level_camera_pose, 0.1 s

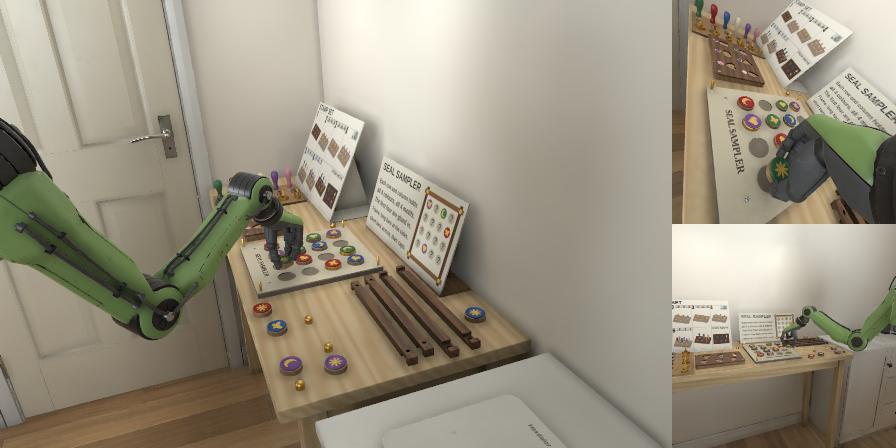R -149 501 1016, 0 100 -1, 48 1 88, 32, tips 15 20 125, 24 68 125, 6 68 126, -10 43 56. Base. Camera 561, -3 39 92, 100 7 0
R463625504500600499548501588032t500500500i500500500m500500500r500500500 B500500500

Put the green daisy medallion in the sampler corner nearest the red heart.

R463627504500600500548500588017t501516497i499492498m500493498
